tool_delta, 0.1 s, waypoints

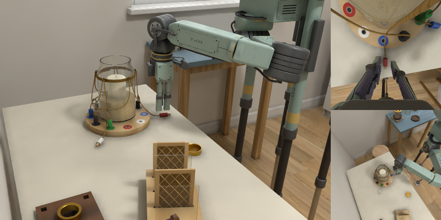R -4 470 1009, 0 100 1, -25 -1 97, 26. Base. Camera 522, 1 44 90, 100 -2 0

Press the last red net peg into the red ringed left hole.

R504499509500499500500 B500499500
